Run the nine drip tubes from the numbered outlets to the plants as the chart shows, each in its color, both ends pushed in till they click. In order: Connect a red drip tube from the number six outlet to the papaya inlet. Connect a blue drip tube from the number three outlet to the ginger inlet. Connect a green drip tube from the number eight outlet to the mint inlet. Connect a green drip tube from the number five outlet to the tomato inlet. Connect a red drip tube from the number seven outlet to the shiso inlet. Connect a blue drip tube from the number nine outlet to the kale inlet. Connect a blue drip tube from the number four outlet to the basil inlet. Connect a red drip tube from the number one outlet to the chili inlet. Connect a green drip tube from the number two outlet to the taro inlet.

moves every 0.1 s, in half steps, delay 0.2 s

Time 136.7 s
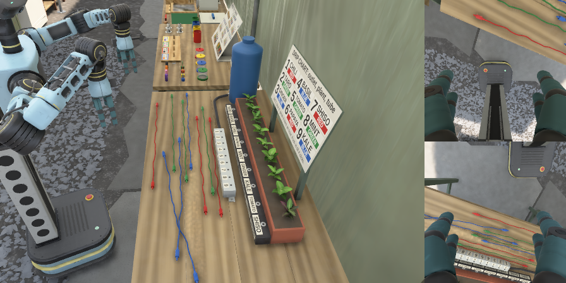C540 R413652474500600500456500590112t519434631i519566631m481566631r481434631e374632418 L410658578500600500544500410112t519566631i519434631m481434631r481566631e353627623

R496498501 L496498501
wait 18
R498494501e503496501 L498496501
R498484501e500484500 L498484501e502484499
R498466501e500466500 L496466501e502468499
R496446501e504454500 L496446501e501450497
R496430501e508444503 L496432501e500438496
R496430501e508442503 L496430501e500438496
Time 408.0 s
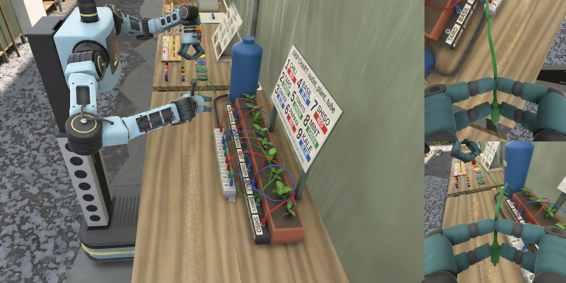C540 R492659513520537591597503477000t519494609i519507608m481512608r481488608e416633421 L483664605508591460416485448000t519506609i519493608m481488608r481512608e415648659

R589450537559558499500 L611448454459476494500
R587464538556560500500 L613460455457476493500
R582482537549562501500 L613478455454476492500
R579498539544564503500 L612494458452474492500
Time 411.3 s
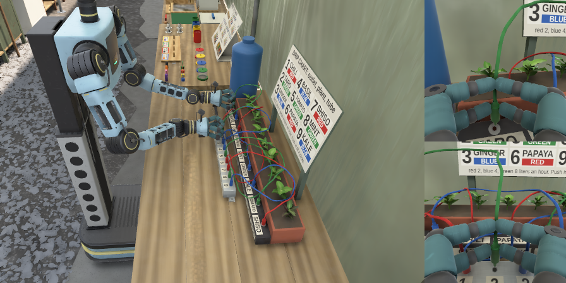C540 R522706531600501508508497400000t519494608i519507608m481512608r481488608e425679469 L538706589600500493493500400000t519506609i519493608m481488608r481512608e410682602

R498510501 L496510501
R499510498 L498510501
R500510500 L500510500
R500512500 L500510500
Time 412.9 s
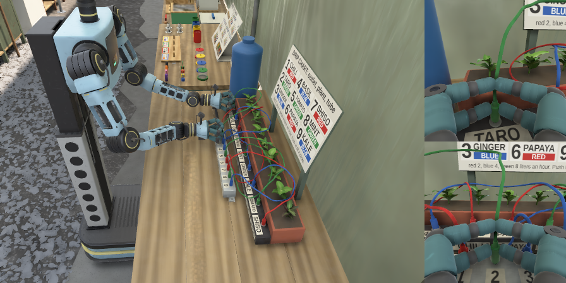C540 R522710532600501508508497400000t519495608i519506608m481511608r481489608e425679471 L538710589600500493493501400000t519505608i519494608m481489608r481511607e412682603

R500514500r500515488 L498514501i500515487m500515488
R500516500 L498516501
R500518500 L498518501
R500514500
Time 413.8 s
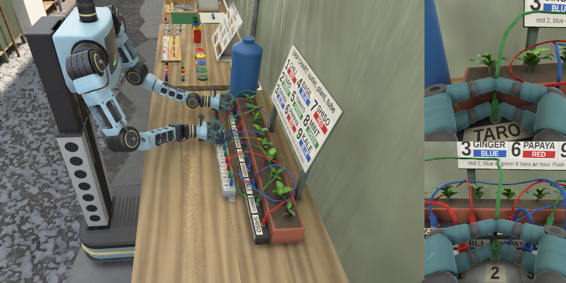C540 R522712532600501508508497400000t519495608i519506608m481511608r481489608e425679472 L538712589600500493493501400000t519505608i519494608m481489608r481511607e414681603

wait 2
R498504501 L498502501
R498498501 L498496501
R498496501
hold
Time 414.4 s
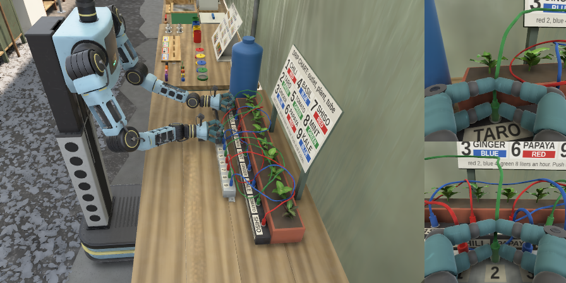C540 R522712532600501508508497400000t519495608i519506608m481511608r481489608e425679472 L537712589600500493493501400000t519505608i519494608m481489608r481511607e413682603

L498496501
hold
hold
hold
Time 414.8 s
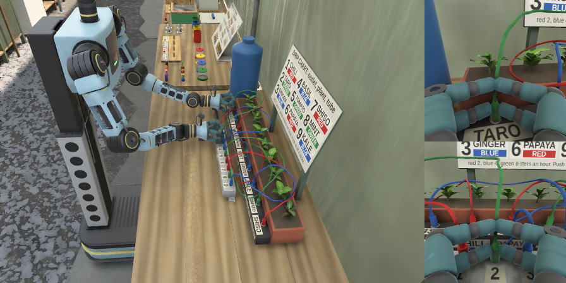C540 R522712532600501508508497400000t519495608i519506608m481511608r481489608e425680471 L538711589600501493493501400000t519505608i519494608m481489608r481511607e412682603

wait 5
Rt500508494i500488490m500487490r500513490 Lt500492493i500513489m500513490r500487490
Rt500499498i500497496m500495496r500505496 Lt500500498i500503496m500505496r500495496
Rt500490500i500508500m500504500r500496500 Lt500509500i500492500m500496500r500504500
Rt500490501i500511501m500506501r500494501 Lt500510501i500489501m500494501r500506501
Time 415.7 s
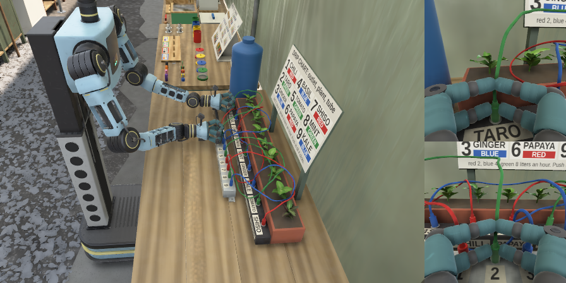C540 R522712532600501508508497400000t519494608i519506608m481511608r481489608e425680471 L538711589600500493493501400000t519506608i519493608m481489608r481511608e412682603

Rt500489502i500512502m500506501r500493501 Lt500512502i500488502m500493502r500506502
Rt500495501m500505501r500495501 Lt500506501i500493501r500505501
Ri500503501m500502501r500498501 Li500498501m500498501r500502501
hold
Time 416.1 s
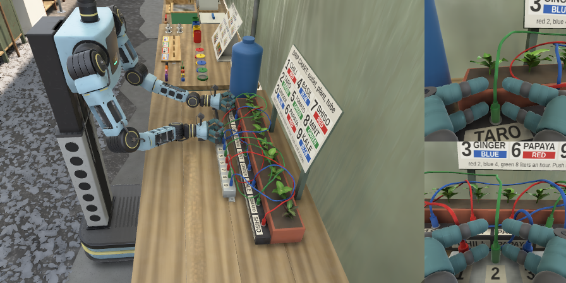C540 R521711532600501508508497400019t519482609i519518609m481517609r481482609e425679471 L538711589600500493493501400020t519518609i519482609m481482609r481517609e412682603

R491496499i500499500 L492498501t500499500i500501500
R478492498 L479494501
R469480497 L469482503
R465466498t500501500i500499500m500499500r500501500 L465466503t500499500i500501500m500502500r500499500
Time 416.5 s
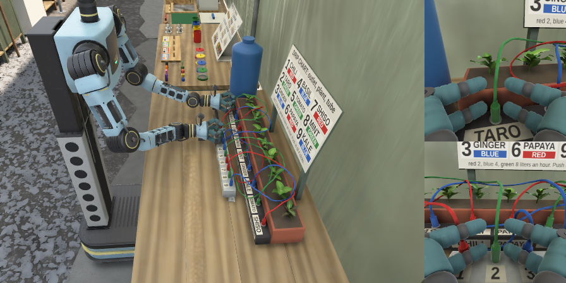C540 R521711532600501508508497400019t519482609i519518609m481518609r481482609e424680471 L537711589600500493493501400019t519518609i519482609m481482609r481518609e411682603

R469452497i500498499m500497499r500503499e487494471 L468452501500506500500
R475446497t500503498i500495497m500495497r500505497 L475446501501514502500r500499500
R477434496t500501500i500499500m500499500r500501500 L477434502500526506500r500499500
R473418491t500500501i500501501m500501501 L475418501501538513500
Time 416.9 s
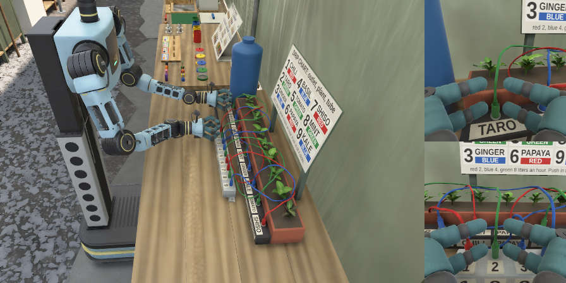C540 R516705531600501508508497400016t519484608i519516608m481516608r481484608e421679466 L532705590600501491491501400017t519517609i519483609m481484609r481517609e404684604

R462398480502502499500 L456400504501536519500
R448380464 L434386508501524525500
R435382446503502497500e467470418 L404386513501502521500
R427394425 L380396522501476513500
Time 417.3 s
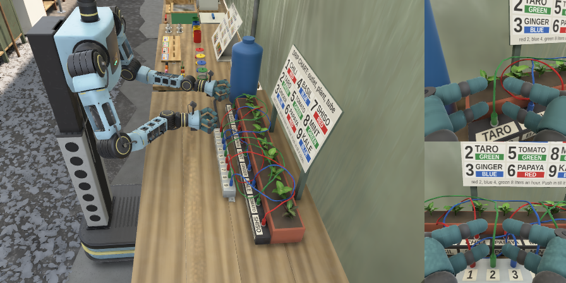C540 R511692529600502507508498400017t519484609i519516609m481516609r481484609e418678459 L527692590596509475475500403017t519517609i519483609m481484609r481517609e399683620

R425418415503500497500 L363418535501460502500
R427444410503500497500 L359442545500452489500
R434466416 L367466550502456482500
R445482427 L383482546502462478500
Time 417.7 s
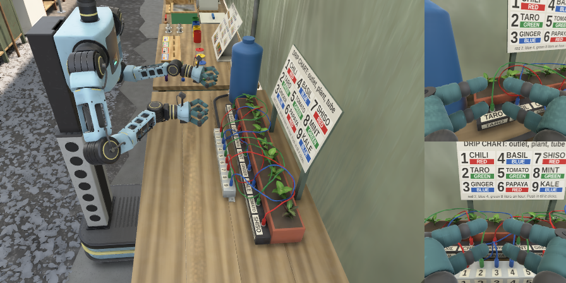C540 R500677517600501508508499400017t519484609i519517609m481516609r481484609e412670444 L508678594598514488488499401017t519517609i519483609m481484609r481517609e379684606

R456490440501500497500 L403492539503472480500
R467496453 L425496528502480482500
R477498468 L448500520501486487500
R487500482
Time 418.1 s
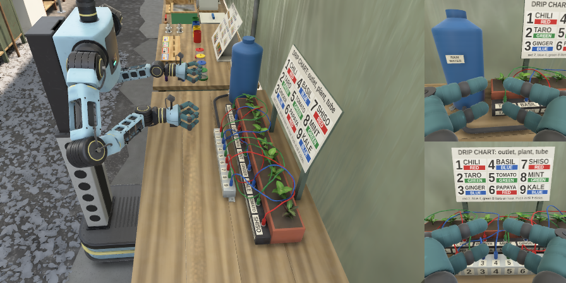C540 R492675506600501508508500400017t519484609i519517609m481516609r481484609e407660434 L492675600600504504504500400017t519517609i519483609m481484609r481517609e361678594

hold
L495500504499498498500
hold
hold
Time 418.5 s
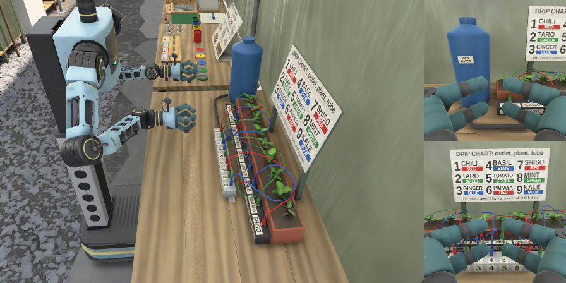C540 R491675504600500508508500400017t519484609i519517609m481516609r481484609e406658432 L488675601600500508508500400017t519517609i519483609m481484609r481517609e357676591

hold
hold
hold
L499500503
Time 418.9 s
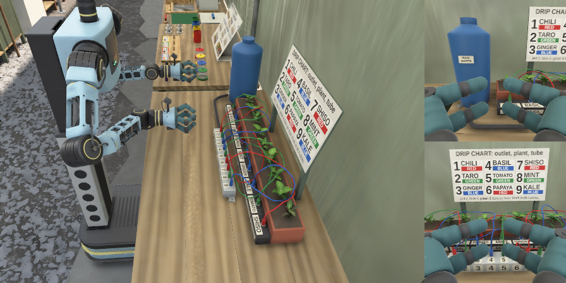C540 R491675504600500508508500400017t519484609i519517609m481516609r481484609e406658432 L488675601600500508508500400017t519517609i519483609m481484609r481517609e357676591

hold
hold
hold
hold
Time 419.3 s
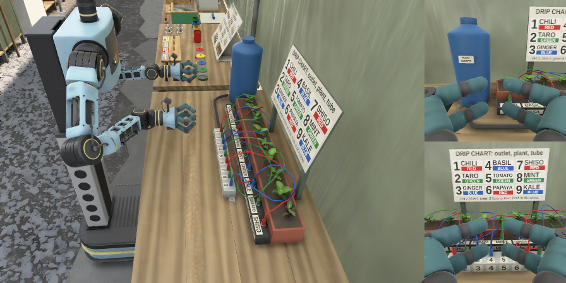C540 R491675504600500508508500400017t519484609i519517609m481516609r481484609e406658432 L488675601600500508508500400017t519517609i519483609m481484609r481517609e357676591

done
